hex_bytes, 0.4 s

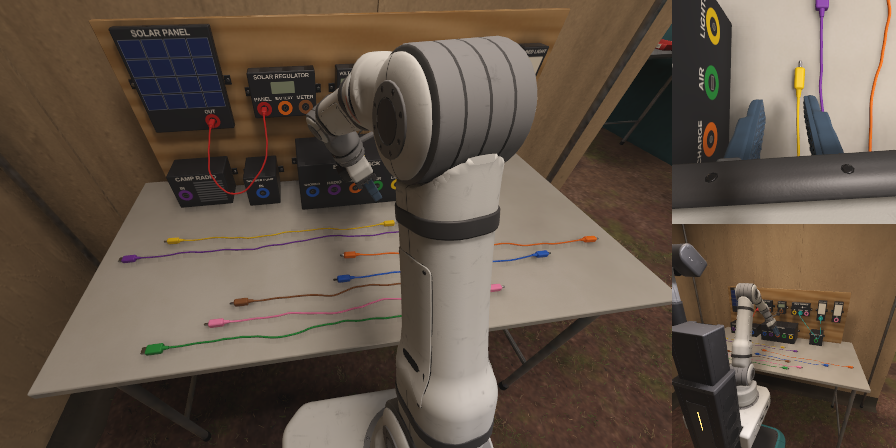R 94 438 572, 49 87 11, 24 -1 -97, 33. Base. Head -8 44. Camera 550, 0 70 72, 100 0 0

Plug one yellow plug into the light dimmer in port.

80B88395D75E7F890EB40800800800800800
